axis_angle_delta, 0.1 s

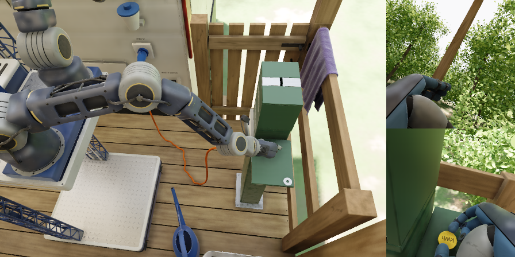R 905 44 912, 13 56 -82, 97 -26 -2, 12, tips 14 21 91, 15 56 92, 5 37 55, -9 34 50. L 456 417 1320, 77 -64 6, -56 -71 -43, 81, tips 13 10 103, 18 -89 104, 3 -89 105, -11 -90 102. Camera 768 -418 1757, -14 51 -85, 99 12 -9

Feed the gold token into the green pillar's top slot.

right position: 0.0 0.0 0.0; rotation: -0.07 1.00 -0.05 0.1; gripper: 0.9; thumb: 0.0 0.2 -0.2; index: 0.1 -0.4 -0.2; middle: 0.0 0.0 0.0; ring: 0.0 0.0 0.0
left position: 0.0 0.0 0.0
